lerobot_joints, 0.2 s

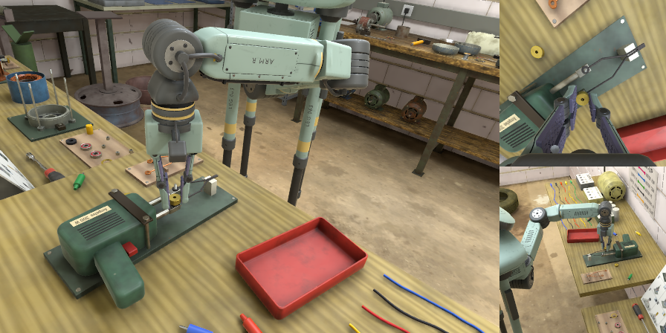R joints -46 113 85 88 67 95 -76, 761 -9 970, 0 0 -100, -54 84 0, 19. Torso joints 609. Camera 1180 226 1336, -82 -21 -53, -31 95 11
{"j1.pos": -46.1, "j2.pos": 112.7, "j3.pos": 85.2, "j4.pos": 87.9, "j5.pos": 67.4, "j6.pos": 95.3, "j7.pos": -76.3, "grip.pos": 16, "t1.pos": 609.3}

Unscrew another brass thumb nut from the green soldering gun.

{"j1.pos": -46.2, "j2.pos": 113.0, "j3.pos": 85.5, "j4.pos": 87.8, "j5.pos": 67.1, "j6.pos": 95.0, "j7.pos": -105.6, "grip.pos": 10, "t1.pos": 609.2}
